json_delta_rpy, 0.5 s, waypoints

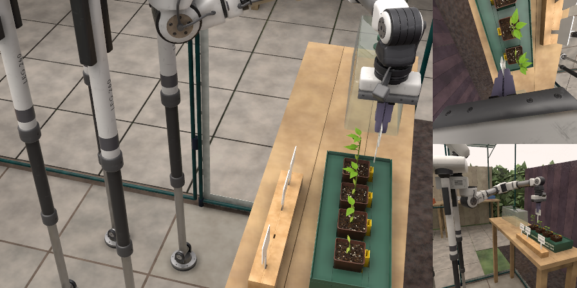R 760 -103 192, 1 0 -100, -97 -22 -1, 1. Base. Camera 891 -1147 958, -33 70 -63, 90 43 0

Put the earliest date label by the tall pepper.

{"arm": {"position": {"x": -0.2, "y": 0.8, "z": -9.9}, "rotation": {"roll": 0.1, "pitch": 0.1, "yaw": -0.1}, "grip": 0.00}, "base": {"forward": 0.2, "left": 0.4, "turn_left": 0.0}}
